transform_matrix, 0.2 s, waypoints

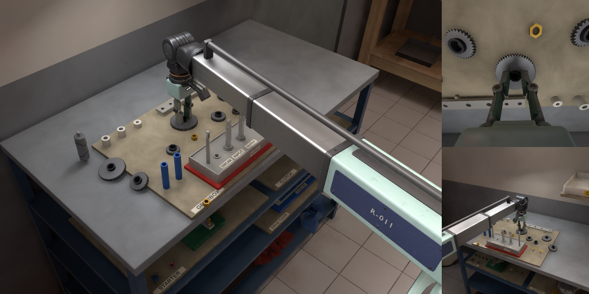R 903 -148 38, 0 0 -100, -2 100 0, 22. Base. Camera 125 540 826, 50 -56 -66, -73 -68 1
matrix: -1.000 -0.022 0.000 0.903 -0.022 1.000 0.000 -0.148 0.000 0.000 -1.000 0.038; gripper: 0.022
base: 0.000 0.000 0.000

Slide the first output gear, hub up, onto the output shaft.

matrix: -1.000 -0.022 0.000 0.900 -0.022 1.000 0.002 -0.148 0.000 0.002 -1.000 0.069; gripper: 0.012
